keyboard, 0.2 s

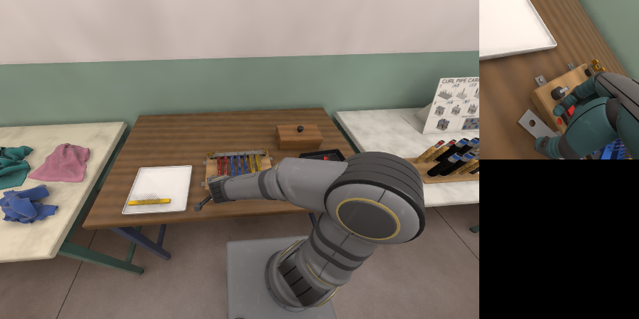R -94 576 319, 0 100 0, -37 0 93, 19, tips 13 18 105, 13 61 105, 6 37 62. Base. Head -4 50. Camera 636, 0 76 64, 100 0 0

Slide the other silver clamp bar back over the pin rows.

> f13 x1
